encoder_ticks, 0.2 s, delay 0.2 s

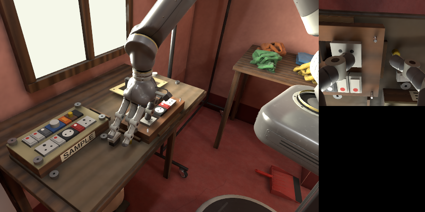R joints -31 35 6 111 -18 40 -74, 468 294 91, 1 -1 -100, -28 96 -2, 55, tips 0 -39 174, 30 124 157, 0 39 178, -30 122 159. Torso joints 769. Camera 4 662 566, 59 -57 -57, -66 -75 7
1691,2445,2114,3312,1846,2505,1202,55,0,-39,174,30,124,157,0,39,178,-30,122,159,769

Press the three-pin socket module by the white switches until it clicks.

1731,2456,2142,3320,1876,2475,1168,52,0,-37,175,30,123,158,0,32,177,-30,123,158,767
